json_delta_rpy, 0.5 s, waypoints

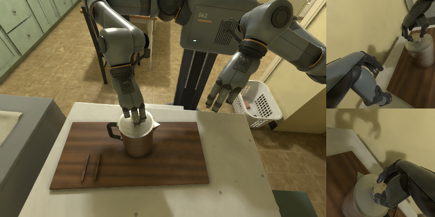R 563 -251 219, -1 1 -100, 87 49 -1, 26, tips 16 29 123, 26 70 124, 6 73 124, -14 43 57. L 523 -12 311, 1 -1 -100, -90 43 -1, 60, tips 17 -8 123, 27 -85 125, 6 -85 124, -13 -40 66. Base. Camera 859 -153 648, -62 -3 -79, -14 99 8

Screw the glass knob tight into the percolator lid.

{"right": {"position": {"x": 0.5, "y": 4.1, "z": -2.3}, "rotation": {"roll": -0.7, "pitch": 0.1, "yaw": -39.0}, "grip": 0.11, "thumb": {"thumb_x": 2.1, "thumb_y": 13.3, "thumb_z": -3.7}, "index": {"index_x": 0.0, "index_y": -4.7, "index_z": -0.8}, "middle": {"middle_x": 0.0, "middle_y": -6.9, "middle_z": -1.4}, "ring": {"ring_x": 0.2, "ring_y": -0.4, "ring_z": 0.3}}, "left": {"position": {"x": 0.0, "y": 0.1, "z": -0.2}, "thumb": {"thumb_x": 0.1, "thumb_y": -0.3, "thumb_z": 0.0}, "index": {"index_x": 0.0, "index_y": 0.1, "index_z": -0.1}, "middle": {"middle_x": 0.0, "middle_y": -0.2, "middle_z": 0.0}, "ring": {"ring_x": -0.2, "ring_y": -0.1, "ring_z": -0.3}}, "base": {"forward": -0.1, "left": 0.0, "turn_left": 0.0}}
